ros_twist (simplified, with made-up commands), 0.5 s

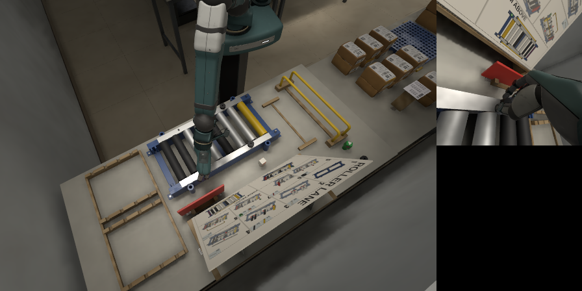R 572 -313 82, -9 -14 -99, 94 -33 -4, 14, tips 25 31 125, 23 60 124, 2 59 122. Base. Camera 871 -325 902, -43 11 -90, 31 95 -3

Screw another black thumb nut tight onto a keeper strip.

twist: {linear: {x: -0.003, y: -0.003, z: -0.002}, angular: {x: 0.44, y: -0.27, z: -0.76}}
gripper: {position: 0.000}
thumb: {thumb_x: 0.000, thumb_y: 0.000, thumb_z: 0.000}
index: {index_x: 0.000, index_y: 0.000, index_z: 0.000}
middle: {middle_x: 0.000, middle_y: 0.000, middle_z: 0.000}
cmd_vel: {linear: {x: 0.000, y: 0.000}, angular: {z: 0.000}}
